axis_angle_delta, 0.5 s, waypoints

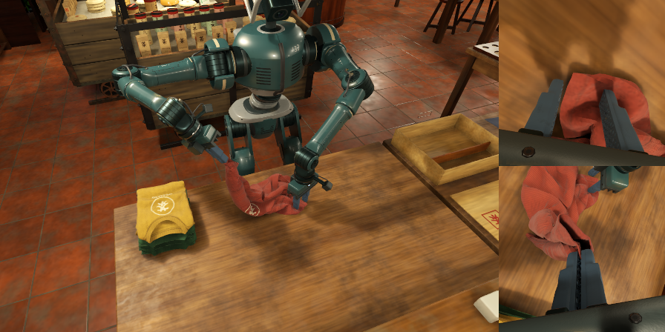R 431 -306 1063, 18 56 -81, 64 56 53, 2. L 481 -46 815, 0 0 -100, 43 -90 0, 39. Base. Camera 1132 -439 1691, -70 22 -68, 31 95 -2

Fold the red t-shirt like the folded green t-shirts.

right position: 0.0 0.0 0.0; rotation: -0.96 0.04 -0.26 0.4; gripper: 0.0
left position: 0.0 0.0 -0.5
base: 0.0 -0.1 0.0
